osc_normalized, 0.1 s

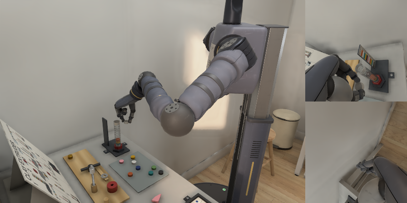R 272 -201 96, 94 32 12, 20 -25 -95, 96, tips 15 -12 123, 21 106 124, 4 106 125, -13 107 122, -28 104 102. L 484 135 179, 0 0 -100, -99 16 0, 7, tips 15 -30 125, 16 -59 126, 6 -44 65, -10 -41 58, -22 -41 52. Base. Camera 279 1027 638, 9 -92 -38, -100 -10 0

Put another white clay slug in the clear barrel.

[0.000, 0.000, 0.000, 0.000, 0.000, 0.000, -1.00, 0.000, 0.000, 0.000, 0.000, 0.000, 0.000, 0.000, 0.000, 0.000, 0.000, 0.000, 0.000, 0.000, 0.000, 0.000, 0.097, -0.039, 0.001, 0.000, 0.000, 0.000, 1.00, 0.000, 0.000, 0.000, 0.000, 0.000, 0.000, 0.000, 0.000, 0.000, 0.000, 0.000, 0.000, 0.000, 0.000, 0.000, 0.000, 0.000, 0.000]
